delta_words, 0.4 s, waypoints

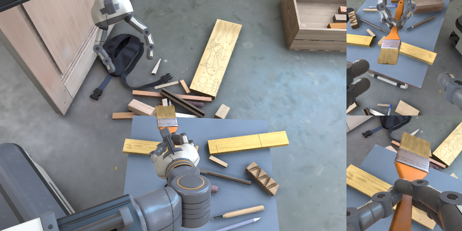R -8 649 260, -15 71 69, 91 -17 37, 0, tips 0 -10 144, 12 -3 142, -12 15 147. L -102 553 431, 31 67 -68, -94 14 -30, 78, tips 0 48 146, 12 -47 147, -12 -47 147. Camera 1015, 0 89 45, 100 0 0

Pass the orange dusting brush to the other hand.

R left 17 up 21 near 2 tipaway 7 ccw 13 tipright 2t500511495i500498500m500482492 L right 24 down 19 near 62 tipaway 2 tipleft 1 open 1t500500500i500500500m500500500
